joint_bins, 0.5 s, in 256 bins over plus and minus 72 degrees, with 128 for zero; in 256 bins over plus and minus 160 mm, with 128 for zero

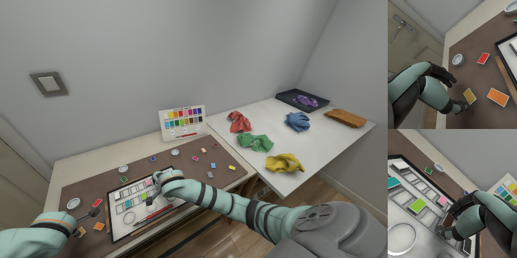R joints 23 22 -37 113 30 -94 79, 456 -86 53, 9 12 -99, 100 0 9, 27, tips 13 19 104, 18 59 106, 4 59 105. L joints 73 57 -94 123 66 -102 154, 432 198 78, 0 0 -100, -88 -47 0, 41, tips 12 -12 105, 18 -66 106, 3 -66 105. Torso joints 286. Base. Camera 113 -43 627, 67 -41 -62, -49 -87 4

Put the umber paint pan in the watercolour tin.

126 130 127 127 126 133 126 38 127 127 129 129 129 128 128 128 128 123 123 126 121 121 131 128 131 128 128 128 128 128 128 128 128 128 128 128 128 128
